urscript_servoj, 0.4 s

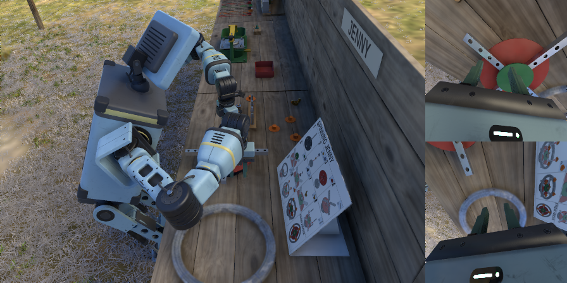R joints 138 69 -95 122 -75 99 -22, 402 -327 1047, 0 0 -100, 97 -25 0, 34. L joints 139 15 -107 103 110 -76 97, 439 18 994, 0 -1 -100, 27 -96 1, 56. Torso joints 412. Base. Camera 239 -1089 1811, 9 78 -62, 98 -18 -8
servoj([2.4157, 1.2059, -1.6584, 2.1265, -1.3103, 1.7332, -0.3798]) # right
rq_move(177) # right
servoj([2.4306, 0.2675, -1.8591, 1.7895, 1.9276, -1.3204, 1.6903]) # left
rq_move(126) # left
set_torso([0.412])
set_base([0.000, 0.000, 0.0000])

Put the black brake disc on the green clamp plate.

servoj([2.4183, 1.2059, -1.6571, 2.1264, -1.3087, 1.7359, -0.3793]) # right
servoj([2.3968, 0.5354, -1.9468, 1.8306, 1.8439, -1.3196, 1.4703]) # left
set_torso([0.411])
